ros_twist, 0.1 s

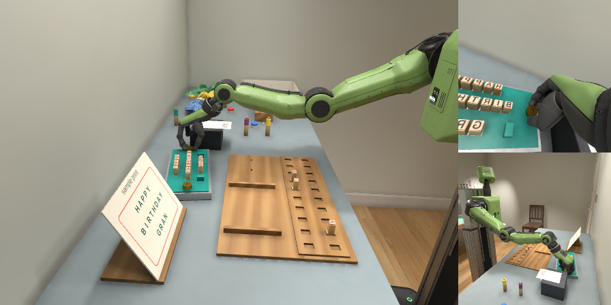R 773 -151 40, 5 11 -99, 99 -15 3, 18, tips 14 27 123, 24 61 126, 7 59 125, -10 43 56. Base. Camera 516 805 482, 12 -90 -42, -99 -14 3

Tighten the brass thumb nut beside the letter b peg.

twist: {linear: {x: 0.000, y: 0.000, z: 0.000}, angular: {x: 0.00, y: 0.00, z: 0.00}}
gripper: {position: 0.021}
thumb: {thumb_x: 0.002, thumb_y: -0.018, thumb_z: 0.001}
index: {index_x: 0.000, index_y: 0.023, index_z: 0.000}
middle: {middle_x: -0.006, middle_y: 0.025, middle_z: 0.002}
ring: {ring_x: 0.000, ring_y: 0.000, ring_z: 0.000}
cmd_vel: {linear: {x: 0.000, y: 0.000}, angular: {z: 0.00}}
